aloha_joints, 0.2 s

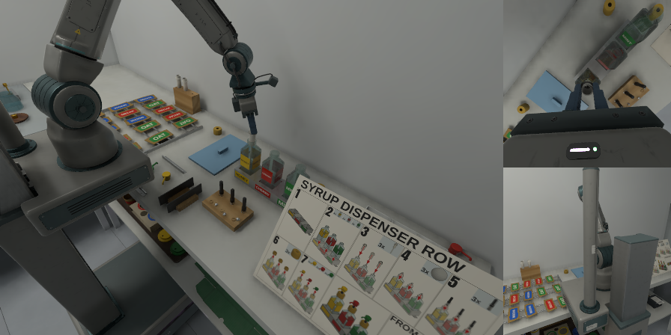R joints -6 30 -44 119 38 29 -22, 477 -248 218, 19 -16 -97, -66 -75 0, 21. Torso joints 602. Base. Camera -74 -706 648, 59 49 -64, 67 -74 6
[-0.112, 0.523, -0.767, 2.072, 0.670, 0.512, -0.380, 0.19, 0.602, 0.000, 0.000, 0.000]

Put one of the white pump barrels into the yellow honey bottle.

[-0.102, 0.527, -0.754, 2.078, 0.680, 0.500, -0.391, 0.00, 0.602, 0.000, 0.000, 0.000]
